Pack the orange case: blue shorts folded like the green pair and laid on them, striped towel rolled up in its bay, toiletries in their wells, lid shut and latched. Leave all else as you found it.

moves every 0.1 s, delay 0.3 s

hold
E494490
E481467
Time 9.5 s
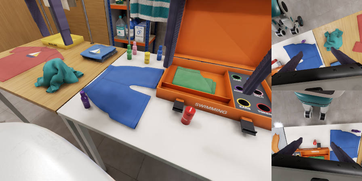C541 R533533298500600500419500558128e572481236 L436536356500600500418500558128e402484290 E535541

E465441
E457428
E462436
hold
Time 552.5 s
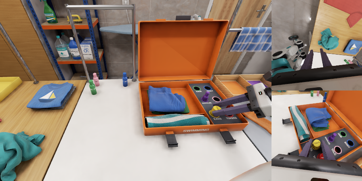C540 R587603341440573532547499588042e635527249 L391565258518596523457486589031e374536177 E476540

R507489496
R510486495e500502489
R511484494e500502488
R509487495e499498492
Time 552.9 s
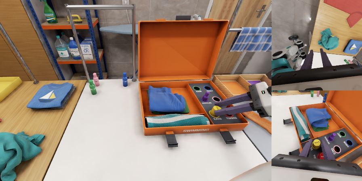C540 R588601340440573532547499588042e635527248 L391565258518596523457486589031e374536177 E476540

hold
hold
hold
hold
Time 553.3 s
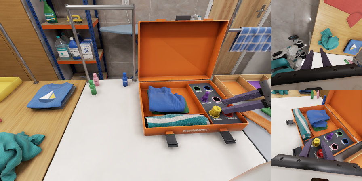C540 R592595338440573532547499588042e635526243 L391565258518596523457486589031e374536177 E476540

R492489502500501500500
R484479505
R480477505500501500500
R479479505500502501500
R478483505
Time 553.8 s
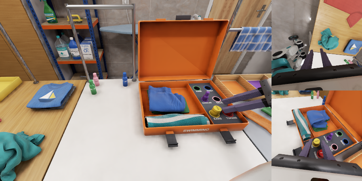C540 R592595338440573532547500588042e635525243 L391565258518596523457486589031e374536177 E476540

R477487506500502500500
R474491507500502500500
R473494507500502501500
R471495507500502501500
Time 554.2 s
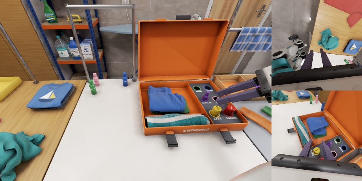C540 R583585340441573534549500587042e634522244 L391565258518596523457486589031e374536177 E476540

R470495507500503500500
R467496507
R466496508501502501500
R465496508501503501500
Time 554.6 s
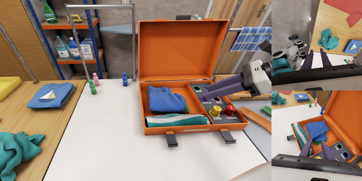C540 R569581343442573536552500585042e634520250 L391565258518596523457486589031e374536177 E476540

R465497508
R464497509500502501500e497511530
R463497509500503501500
R462498509501503500500
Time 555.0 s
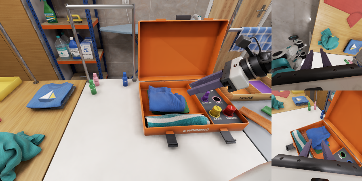C540 R554579347443573538556500583042e633519259 L391565258518596523457486589031e374536177 E476540

R462498509501503500500
R462498510500503501500
R463498510500503501500
R463499510501503501500
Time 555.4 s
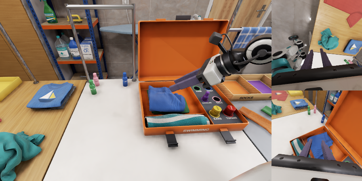C540 R540578350444573540558500581042e631526274 L391565258518596523457486589031e374536177 E476540

R463498510501503500500
R464499510500503500500e466530536
R464500510
R465500510501502501500
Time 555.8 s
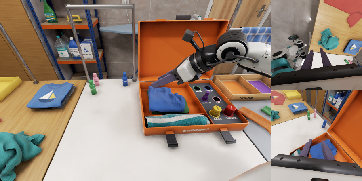C540 R523577355445572542561500579042e622546292 L391565258518596523457486589031e374536177 E476540

R466501510
R466502510500502500500
R466503510500502500500
R466504510501502500500
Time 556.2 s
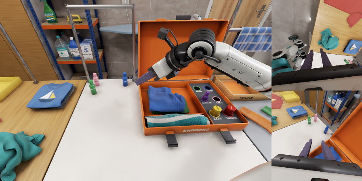C540 R504577360447572545565500576042e606557307 L391565258518596523457486589031e374536177 E476540

R466504511501502501500
R466506511
R467507511500502500500
R467507512
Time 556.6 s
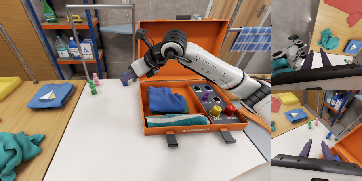C540 R489578364448572546567500575042e590562316 L391565258518596523457486589031e374536177 E476540

R466507512501502501500
R466508512
R467509512501502501500
R467510513
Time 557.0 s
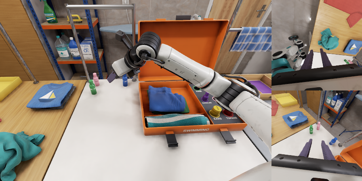C540 R474581370449572548569500573042e574564321 L391565258518596523457486589031e374536177 E476540

R467510513501501500500
R467510513501502501500
R469509512
R482506507
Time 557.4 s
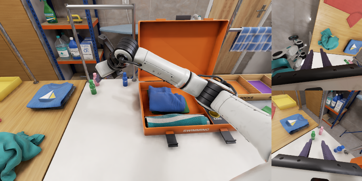C540 R459586375450571549571500571042e560565322 L391565258518596523457486589031e374536177 E476540

R495501502
hold
hold
R496506505500500500497
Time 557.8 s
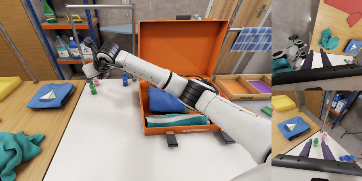C540 R447589380451571551572500570042e547564321 L391565258518596523457486589031e374536177 E476540

R492511508500500500496
R491512508
R492511508
R493510507500500500497
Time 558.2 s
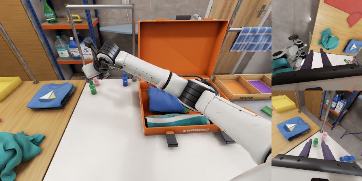C540 R446590381451571551572500570042e547564321 L391565258518596523457486589031e374537177 E476540

R494509506500501500496
R495507504
R496505504
R497504503
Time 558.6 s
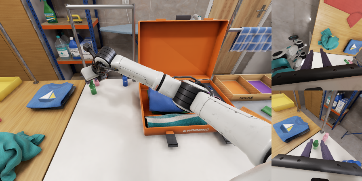C540 R442595384451571551572500570035e542564320 L391565258518596523457486589031e374536177 E476540

hold
R499500500500500500497
R500500500
R500500500500500500497
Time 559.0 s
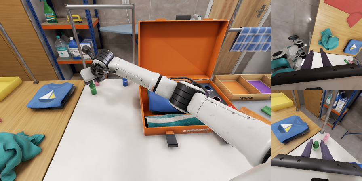C540 R440598386451571551572500569034e540565320 L391565258518596523457486589031e374536177 E476540

hold
R500500500500500500496
hold
hold
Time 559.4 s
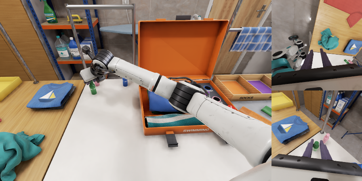C540 R440598386451571551572500569028e540564320 L391565258518596523457486589031e374536177 E476540

R500500500500500500496
hold
R500500500500500500496
hold
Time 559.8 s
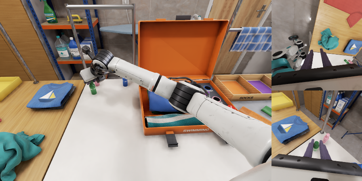C540 R440598386451571551572500569024e540564320 L391565258518596523457486589031e374536177 E476540

R500500500500500500496
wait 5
R500495500
R501491499
R502488499
R503488499
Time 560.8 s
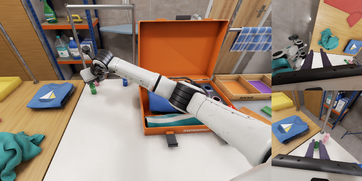C540 R440598386451571551572500569018e540564320 L391565258518596523457486589031e374536177 E476540

R503486498
R504485497
R508482495
R513480493
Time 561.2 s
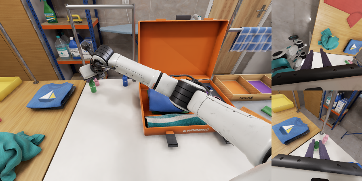C540 R441593386451571551572500569018e540563320 L391565258518596523457486589031e374536177 E476540

R520478491
R525478490
R528481490
R529486491
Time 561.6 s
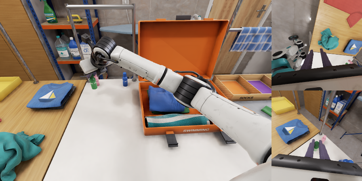C540 R445586383451571551572500569018e544561322 L391565258518596523457486589031e374536177 E476540

R529491493500501500500
R530495495
R531497496499502499500
R532497496
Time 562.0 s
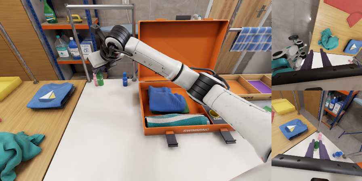C540 R457577379451570551572500569018e555560324 L391565258518596523457486589031e374536177 E476540

R533497496500502500500
R534497497
R534498497500501500500
R535498498499502500500
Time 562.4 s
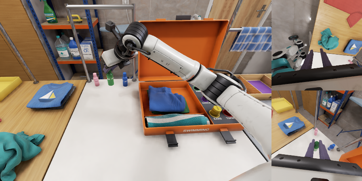C540 R469575377452571552574500567018e567560323 L391565258518596523457486589031e374536177 E476540

R536498498
R537498498500502499500
R537498499
R537499499500502500500
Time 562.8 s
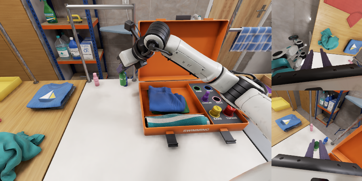C540 R486574376454570554576500565018e581561320 L391565258518596523457486589031e374536177 E476540

R537499499
R537500499499501500500
R537500500499502499500
R536500501500502499500
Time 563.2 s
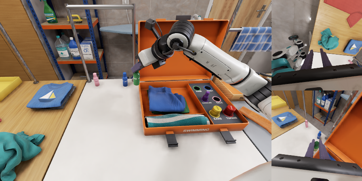C540 R503573375455570555578500563018e596559314 L391565258518596523457486589031e374536177 E476540

R536500502500502500500
R538500503500502500500
R539500504
R540501505500502500500
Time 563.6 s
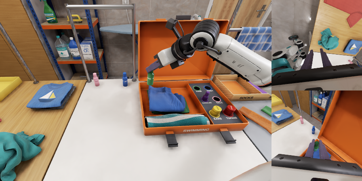C540 R519573375457571556579500561018e610555305 L391565258518596523457486589031e374536177 E476540

R541502506
R541502507500502499500
R541502508
R540503507500502500500
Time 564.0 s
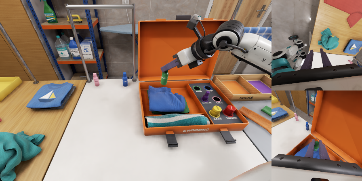C540 R537573376458571557581500559018e622546293 L391565258518596523457486589031e374536177 E476540

R539502508500503500500
R537503508
R534503507500502500500
R532504507500503500500
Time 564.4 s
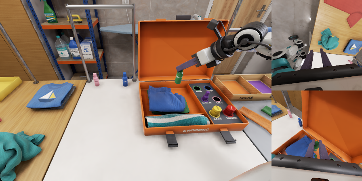C540 R555574380460571558582500557018e629533282 L391565258518596523457486589031e374536177 E476540

R528504506
R523504505500502499500
R520505505
R518508504
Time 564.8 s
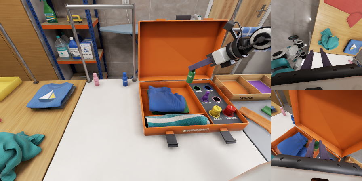C540 R571576383462571560584500554018e630527276 L391565258518596523457486589031e374536177 E476540

R515511504
R513512504
R510512503
R507511501
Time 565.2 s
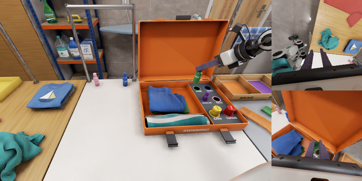C540 R579578385464571560585499552018e631525274 L391565258518596523457486589031e374536177 E476540

R504510500
R501508500
R499507500
R499507500
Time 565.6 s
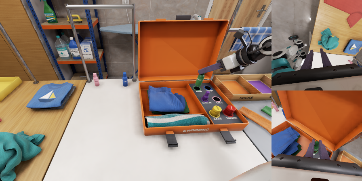C540 R585584386464571560585499552018e631526274 L391565258518596523457486589031e374536177 E476540

R500506500500500501500
R500505500
R500503500
hold
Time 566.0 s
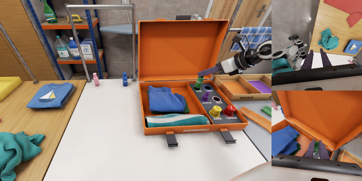C540 R585587386464571560585499552018e631527275 L391565258518596523457486589031e374536177 E476540

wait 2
R500501500
R500502500
R500503500
R500504500
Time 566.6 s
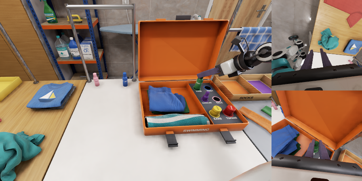C540 R585589387463571560585500552018e631527275 L391565258518596523457486589031e374536177 E476540

R500504500
R500503500
R500503500
R500503500
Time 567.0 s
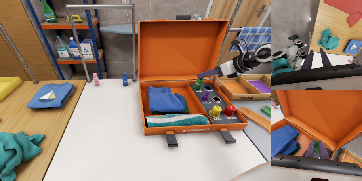C540 R585590387463571560585500552018e630527275 L391565258518596523457486589031e374536177 E476540

R501502500
hold
R500500500
hold
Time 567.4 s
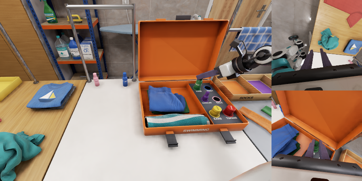C540 R585591387463571560585500552018e630527275 L391565258518596523457486589031e374536177 E476540

hold
R500502500
R500504500
R500505500
R500506500
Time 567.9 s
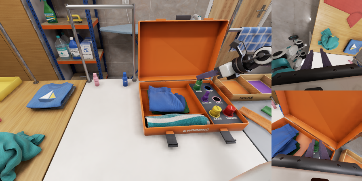C540 R585592387463571560585500552018e630528275 L391565258518596523457486589031e374536177 E476540

R500506500
R500505500
R500505500
R500505500
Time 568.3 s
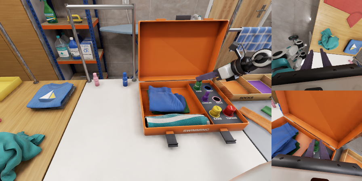C540 R585594387463571560585500552018e630528276 L391565258518596523457486589031e374536177 E476540

hold
hold
hold
hold
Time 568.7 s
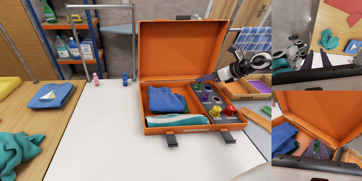C540 R585596387463571560585500552018e630529276 L391565258518596523457486589031e374536177 E476540

hold
R500500500500500500510
R500500500500500500503
R500500500500500500514
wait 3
R500499499
R501497497
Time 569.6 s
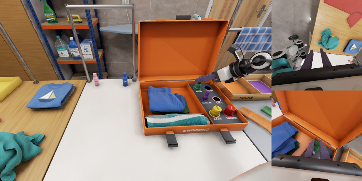C540 R585596387463571560585500552028e630529276 L391565258518596523457486589031e374536177 E476540

R503493495
R505489493
R506487491
R506485489
